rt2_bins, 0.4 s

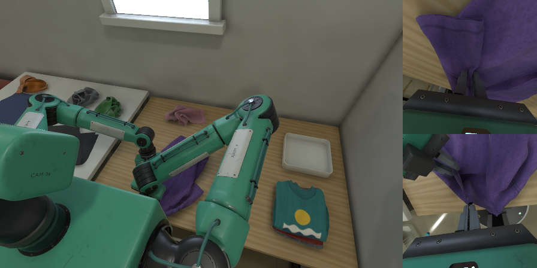R 293 37 106, 9 25 -96, -7 -96 -26, 1. L 391 84 32, -38 -14 -92, 36 -93 -1, 13. Base. Camera 35 -288 871, 60 22 -77, 28 -96 -5

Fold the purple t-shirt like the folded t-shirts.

0 128 128 128 128 128 128 255 127 131 128 129 128 128 249 128 128 128
